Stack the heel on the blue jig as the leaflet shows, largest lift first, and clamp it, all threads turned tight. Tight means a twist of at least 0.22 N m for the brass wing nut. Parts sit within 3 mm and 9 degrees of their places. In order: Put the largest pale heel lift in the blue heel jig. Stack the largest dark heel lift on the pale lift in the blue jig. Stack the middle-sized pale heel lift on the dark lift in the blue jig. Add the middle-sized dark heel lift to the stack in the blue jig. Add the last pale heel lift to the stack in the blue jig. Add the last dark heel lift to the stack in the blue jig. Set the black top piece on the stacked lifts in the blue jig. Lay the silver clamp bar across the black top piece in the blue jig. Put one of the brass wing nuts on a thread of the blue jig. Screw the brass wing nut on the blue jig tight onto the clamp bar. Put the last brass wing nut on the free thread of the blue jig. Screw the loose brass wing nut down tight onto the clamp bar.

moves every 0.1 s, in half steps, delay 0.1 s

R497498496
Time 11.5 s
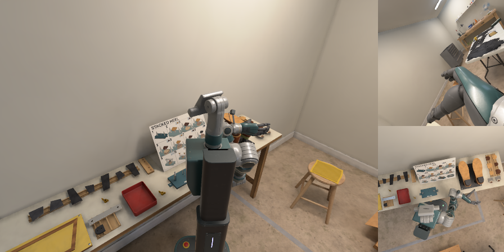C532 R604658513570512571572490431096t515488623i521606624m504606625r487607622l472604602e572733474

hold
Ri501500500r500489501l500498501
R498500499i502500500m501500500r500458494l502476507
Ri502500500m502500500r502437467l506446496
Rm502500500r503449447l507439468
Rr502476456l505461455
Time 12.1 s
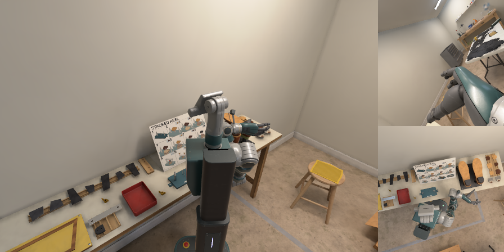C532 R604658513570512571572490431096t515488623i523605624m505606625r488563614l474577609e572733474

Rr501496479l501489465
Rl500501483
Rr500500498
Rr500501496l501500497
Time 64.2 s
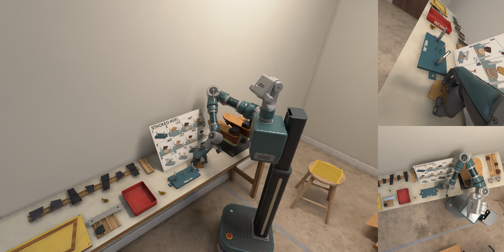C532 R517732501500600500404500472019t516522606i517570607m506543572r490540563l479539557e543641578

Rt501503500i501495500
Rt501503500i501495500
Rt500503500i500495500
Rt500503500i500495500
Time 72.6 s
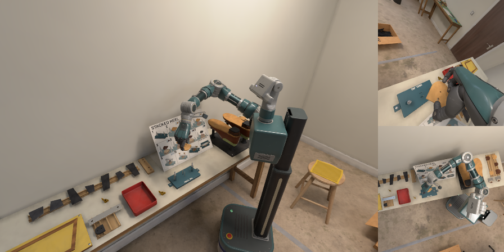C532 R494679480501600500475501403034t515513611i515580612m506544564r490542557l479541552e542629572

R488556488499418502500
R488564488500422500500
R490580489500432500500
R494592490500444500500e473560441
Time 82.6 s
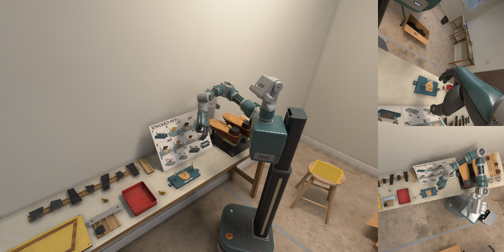C532 R517673508460592494525504403066t515506625i523587626m506587625r490540565l479539559e565640599

R570424591496530536500m500501500
R570424591499532535500
R568426590501532534500
R563430586502528532500
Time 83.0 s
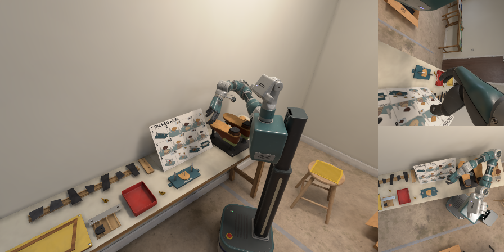C532 R531657528438578503502505400067t515506625i524588626m506588625r490540566l478539560e598641612

R557436576503526530500
R542452556503520521500
R526470534503512512500
R511486514502506505500
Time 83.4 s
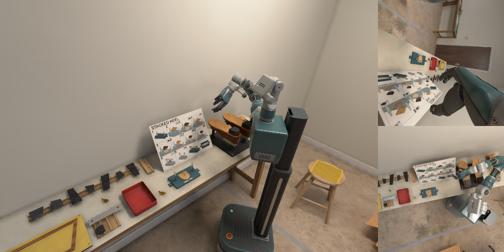C532 R541645542426565515485506401067t515506625i524588626m506588625r490540566l478539560e621649613

hold
hold
hold
hold
hold
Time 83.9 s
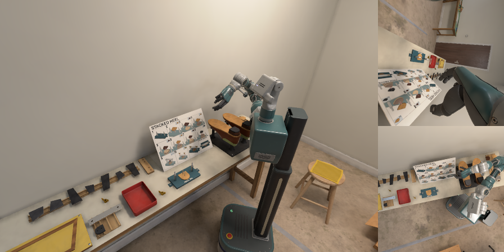C532 R541644544425564516483506402067t515506625i524588626m506588625r490540566l478539560e624650613

R500498496
hold
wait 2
R502500496 B499500500
B491503500
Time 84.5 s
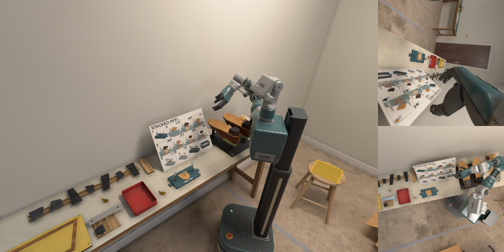C532 R541644544425564516483506402067t515506625i524588626m506588625r490540566l478539560e624650613

B478508500
R505498494 B462513501
B451516501
B448517501
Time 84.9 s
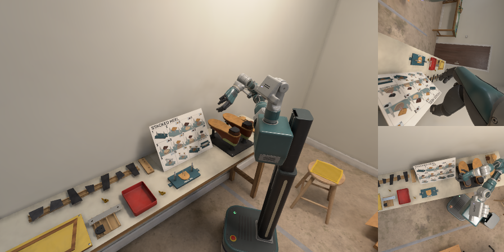C532 R549644538425564516484506402067t515506625i524588626m506588625r490540566l478539560e630650608

B453516501
B465513501
B481507501
hold
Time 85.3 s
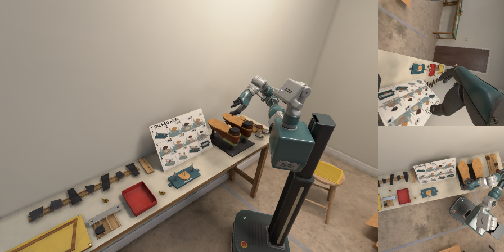C532 R567643527425564516484506402067t515506625i524588626m506588625r490540566l478539560e647650597

hold
hold
hold
hold
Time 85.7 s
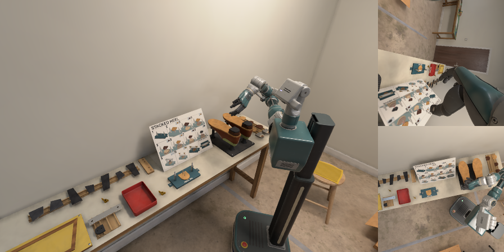C532 R565644528425564516484506401067t515506625i524588626m506588625r490540566l478539560e648650597

hold
hold
hold
R503500499
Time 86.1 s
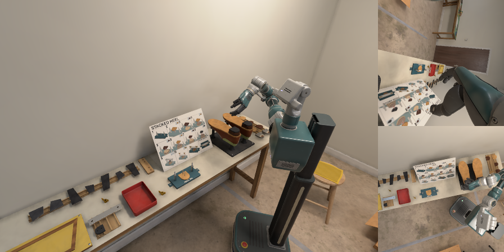C532 R566644527425564516484506401067t515506625i524588626m506588625r490540566l478539560e647650597

R512506508499502497500
R525512521499506493500
R545524544497512488500
R563534563495518482500
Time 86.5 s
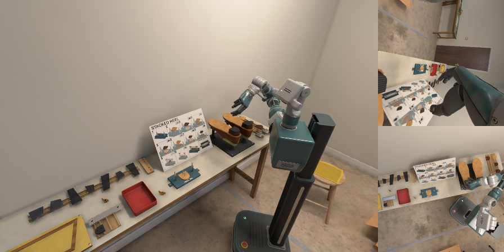C532 R569646531428567518482506402067t515506625i524588626m506588625r490540566l478539560e651652596

R577544581493522477500
R584548589492524474500e607570453
R587550592491524473500
R588550593491524473500
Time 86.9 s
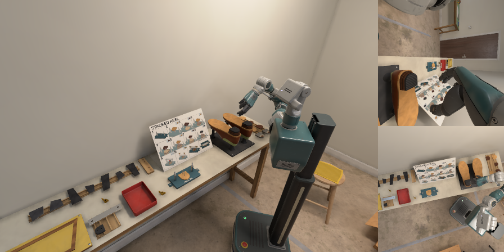C532 R587656550444579524466504406067t515506625i524588626m506588625r490540566l478539560e675667587

R588550595488526474500
R588550595488526474500e574546433
R585552596488526474500e560540440
R585552596487526476500
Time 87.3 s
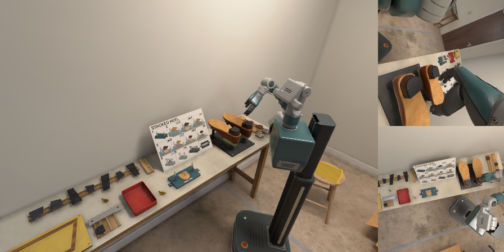C532 R604666567460588524453503412067t515506625i524588626m506588625r490540566l478539560e688675576

R586552599485526475500
R586552599483526476500e544488455
R586554599483526476500e540470462
R586554599484526479500e538454467
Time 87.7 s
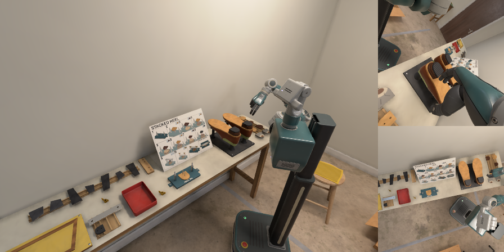C532 R622677586478596518438501421067t515506625i524588626m506588625r490540566l478539560e698678565

R586554599484524479500e527446482
R583556600483524481500e520434490
R575568589484522483500e508448502
R563578577485520484500e494478513
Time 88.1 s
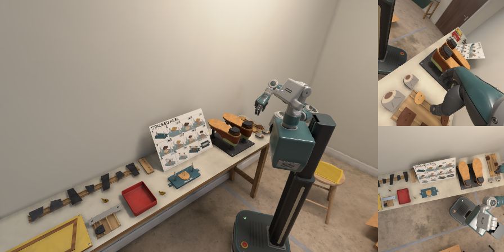C532 R640688605492599508426500432067t515506625i524588626m506588625r490540566l478539560e704668560

R546590557490516489500e488506516
R530594539493510492500
R516596521
R505588509499502497500
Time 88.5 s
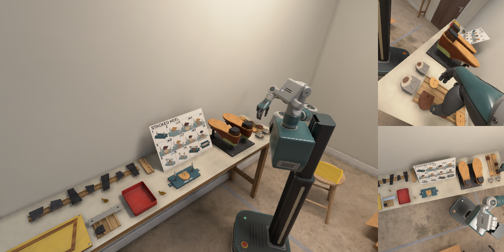C532 R650708616499600500420499440067t515506625i524588626m506588625r490540566l478539560e703667562

R499570502
R498550499
R498526499
hold
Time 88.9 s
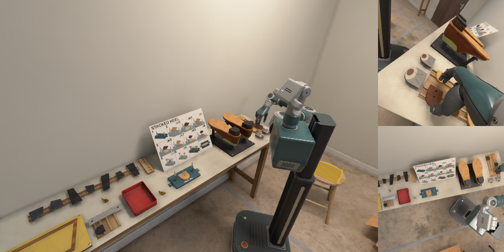C532 R650719616500600499420500440067t515506625i524588626m506588625r490540566l478539560e703670562

hold
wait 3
R496498500
hold
hold
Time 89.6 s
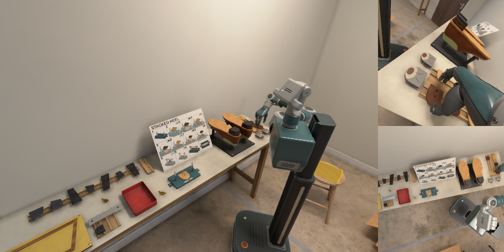C532 R650720616500600500420500440067t515506625i524588626m506588625r490540566l478539560e703670562

R496498498
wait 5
R496512503501498498500
R497526505
R497528505500498500500
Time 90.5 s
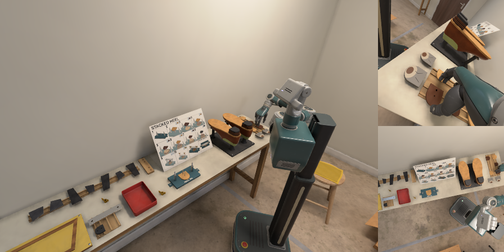C532 R649722617500600500420500439067t515506625i524588626m506588625r490540566l478539560e702671563

R499520502500498500500
R498520499
R498524499
R498522499
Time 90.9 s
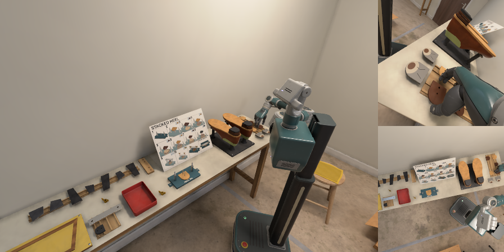C532 R650727618500600500421500439067t515506625i524588626m506588625r490540566l478539560e701672563

R498514499
hold
hold
hold
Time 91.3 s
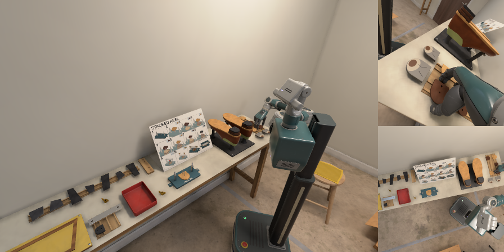C532 R650729618500600500421500439067t515506625i524588626m506588625r490540566l478539560e701673563

Rt500503500i500496500m500495500
hold
Rt500503500i500496500m500495500
Rt500503500i500495500m500495500
Rt500503500m500495500
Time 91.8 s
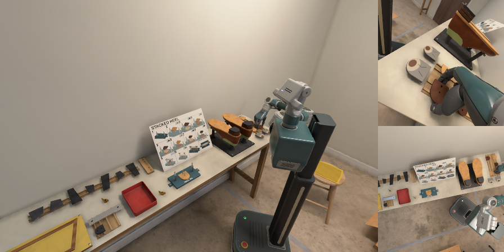C532 R650729618500600500421500439059t515509625i523583626m506582625r490540566l478539560e701673563

Rt500503500i500495500m500495500
Rt500499500i500495500m500495500
Ri500500499m500499500
Rt500505500i500499500m500499500r500500499l501500499
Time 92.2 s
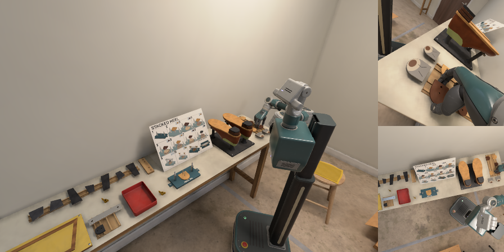C532 R650729618500600500421500439055t515508625i524579626m506578626r490540566l478539560e701673563

Rt500512499i500499500m500498499r500500497l501500497
Rt501514499i500495500m500495499
Rt501511499r500500497l501500497
R497492496t501511499i499492499m500492498r500500497l501500498
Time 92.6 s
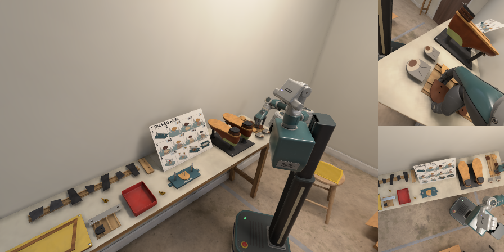C532 R650729618500600500421500439053t515511624i524580626m506580626r490540563l479539557e701673563

R496478498l500500498
R491450496503500504500t500512499r500500497l500500498
R482418496505502507500l500500498
R465396490510506511500r500501497l500501498
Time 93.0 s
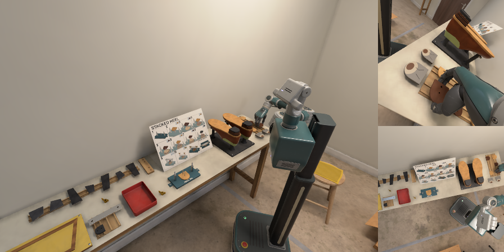C532 R649722617499600501421500439053t515511624i523579625m507578625r490540560l479539554e702671563

R441390485516510519500
R419398479524514525500e509518482
R403412476530516530500r500501498l500501498
R395424474535518534500
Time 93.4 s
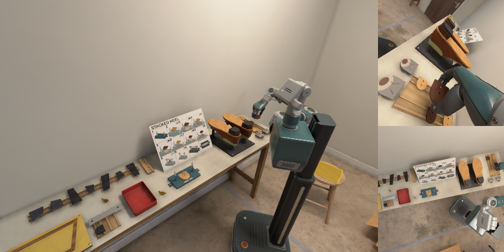C532 R633699615484597518416496446053t515511624i523578625m507578625r490541558l478541552e704672558

R389428473535518534500
R388432471535518532500r499501499l500501499
R387434468535518532500
R384438464534516532500e488520512
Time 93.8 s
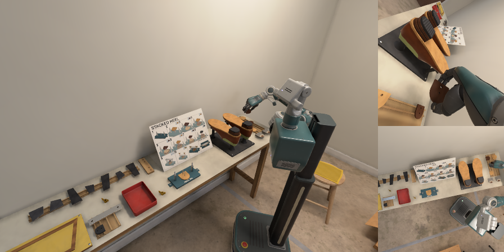C532 R614686611469586540412490454053t515511624i523578625m507578625r490542556l478542551e705676557

R382440459532512531500e479510525
R380444454527508526500e474496541
R380448449523506526500e464486552
R379456442517500524500e454482564
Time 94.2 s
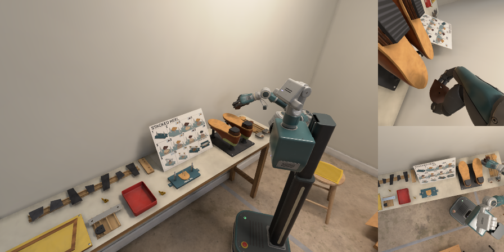C532 R590674604458569559411482458053t515511624i523578625m507578625r490542556l478542551e701677561

R381462434511496523500e439482571
R382468426504492520500e428480576
R386474419498492519500e415476577
R391480412492492512500e403468578
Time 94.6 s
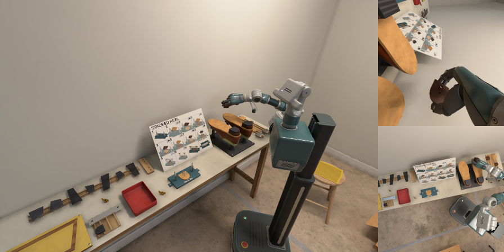C532 R566666591447558562416471455053t515511624i523578625m507578625r490542556l478542551e689673576

R394484407488496507500e381454576
R398488402484500501500
R403494396480504495500
R410498392474506490500
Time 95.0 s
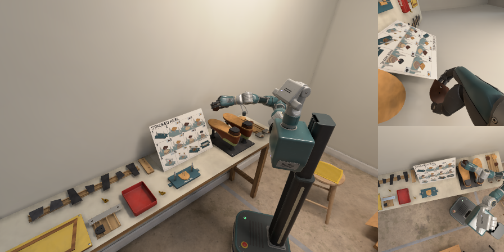C532 R545663572443561555418464456053t515511624i523578625m507578625r490542556l478542551e666664592

R414504388469510485500
R419510386468516484500e326412499
R425518384468522483500e324418478
R430524382470528484500e326426456
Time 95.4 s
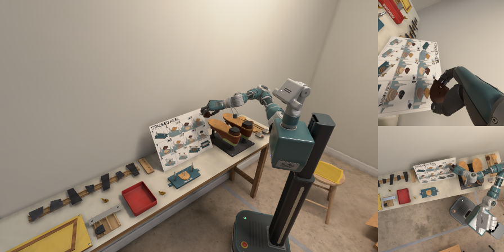C532 R527665551455577545411465471053t515511624i523578625m507578625r490542556l478542551e631646597

R434532382472532484500e327444435
R439536382474536485500e334460416
R445542383473542487500e346476404
R449546385475546488500e357492392
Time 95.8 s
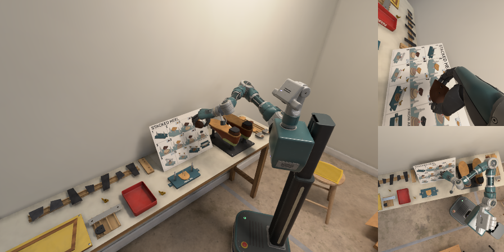C532 R514673527474590536404472499053t515511624i523578625m507578625r490542556l478542551e596633585

R452550388476548491500e373506386
R453554389476548491500e388522382
R457556391475550492500e404532381
R459556392474552494500e417542381
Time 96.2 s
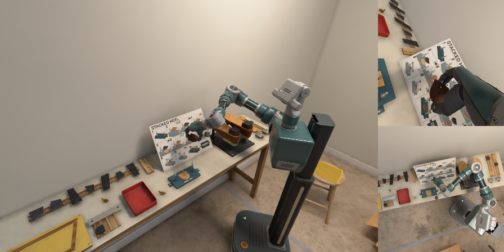C532 R505684505492597525408483535053t515511624i523578625m507578625r490542556l478542551e569633563

R461556392475552497500e431548380
R462562398476550500500e445554387
R467568407478544500500e459556396
R474576425481536502500
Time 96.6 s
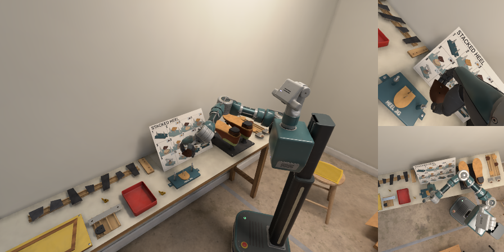C532 R497696484501600509426494567053t515511624i523578625m507578625r490542556l478542551e555642539

R480582444488526503500
R490576466492518503500
R496558485
R500534496
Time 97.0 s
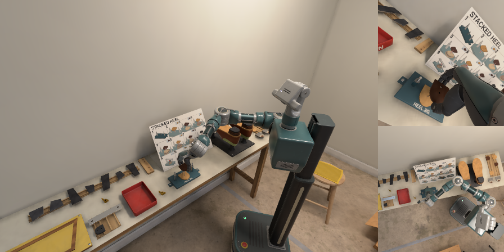C532 R493712473501600500439500579053t515511624i523578625m507578625r490542556l478542551e550654525

R500514500
hold
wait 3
R504500500
R506500501
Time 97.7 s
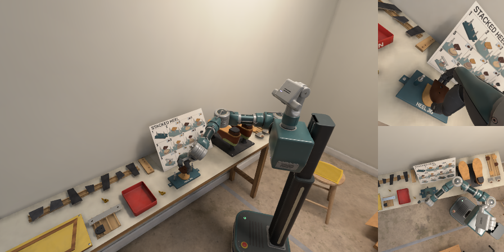C532 R493715473500600500439500579053t515511624i523578625m507578625r490542556l478542551e550657524

hold
R503498499t501513499i500494499m499494499r500501500
hold
hold
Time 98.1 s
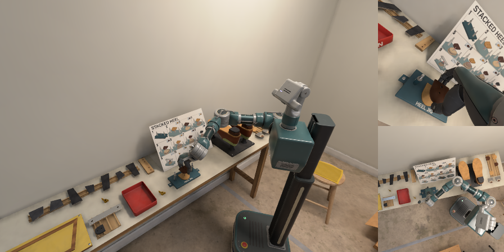C532 R493715473500600500439500579053t515511624i524578625m506578625r490542556l478542551e550657525

hold
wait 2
R500508500
R498514499
R498516499500498500500e502524501
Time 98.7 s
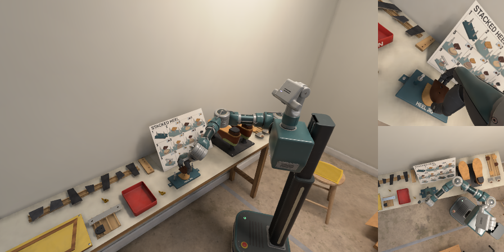C532 R493716473500600500439500579053t515511624i524578625m506578625r490543556l478542551e550657525

R501510498e503524504
R503508499
R503508499
hold
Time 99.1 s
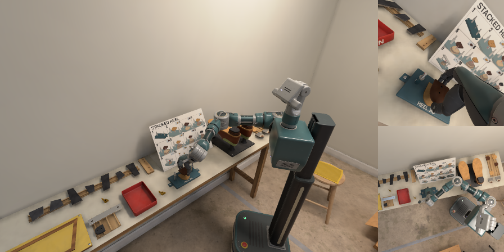C532 R493718473500600500438500579053t515511624i524579625m506578625r490543556l478542551e550661525

hold
hold
R503510499
R503522499
R503530499
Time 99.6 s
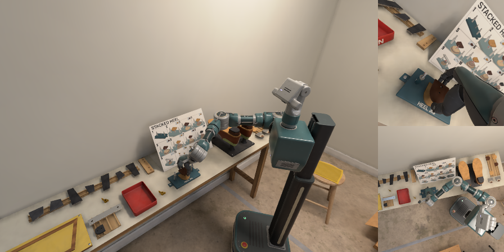C532 R493719473500600500438500579053t515511624i524579625m506579625r490543556l478542551e550661525

R501526498
R501518498
R501510498
R503504499
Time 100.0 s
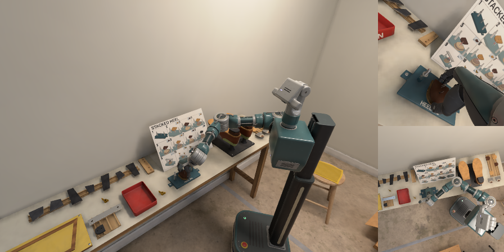C532 R493724473500600500438500579053t515511624i524579625m506579625r490543556l478542551e551665524

hold
hold
hold
Rt500506500i500496500m500497500
Rt500499500i500499500m500499500
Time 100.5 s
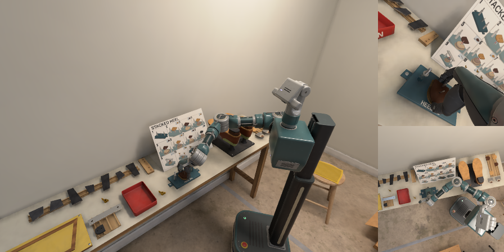C532 R493725473500600500438500579053t515511624i524579625m506579625r490543556l478542551e551665524

Ri500501500m500501500
Rt500499500i500502500m500502500
Rt500498500i500502500m500502500
Rt500497500i500503500m500503500
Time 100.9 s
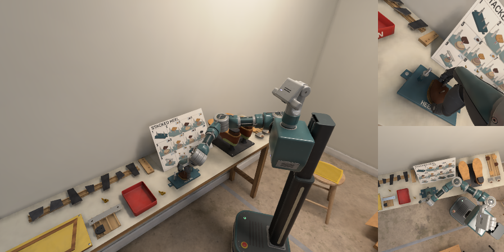C532 R493725473500600500438500579057t515509624i524581625m506581626r490543556l478542551e551665524

Rt500496500i500505500m500506500r500499504l500498503
Rt500499500i500505500
Rr500498507l501498506
Rl501500504
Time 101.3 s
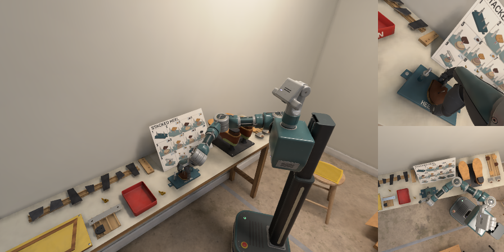C532 R493725473500600500438500579065t515506624i524586625m506586626r490542559l478540553e551665524

R501490498r500501503l501500502
R501476498r500500502l500500502
R502448501r500500502
R505416509503496504500r500499502
